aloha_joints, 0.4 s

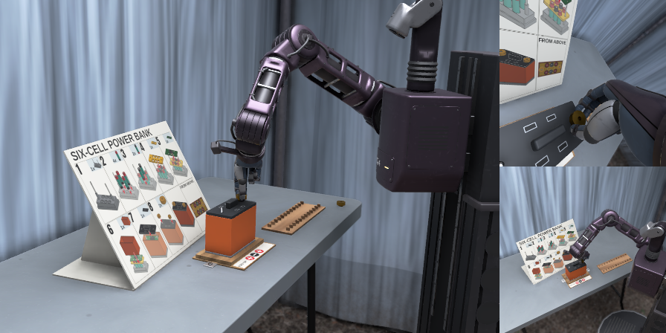R joints 126 -9 -139 91 125 -81 160, 451 -17 126, 0 0 -100, -1 -100 0, 18, tips 12 25 104, 20 56 105, 4 54 105, -8 35 47, -18 36 43. Torso joints 576. Base. Camera 561 1273 505, -10 -97 -23, -100 9 3
[2.197, -0.164, -2.425, 1.588, 2.177, -1.417, 2.797, 0.22, 0.012, 0.025, 0.104, 0.020, 0.056, 0.105, 0.004, 0.054, 0.105, -0.008, 0.035, 0.047, -0.018, 0.036, 0.043, 0.576, 0.000, 0.000, 0.000]

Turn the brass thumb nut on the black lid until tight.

[2.210, -0.150, -2.409, 1.639, 2.115, -1.389, 2.761, 0.33, 0.012, 0.020, 0.104, 0.020, 0.061, 0.106, 0.004, 0.059, 0.105, -0.008, 0.034, 0.047, -0.018, 0.036, 0.043, 0.575, 0.000, 0.000, 0.000]
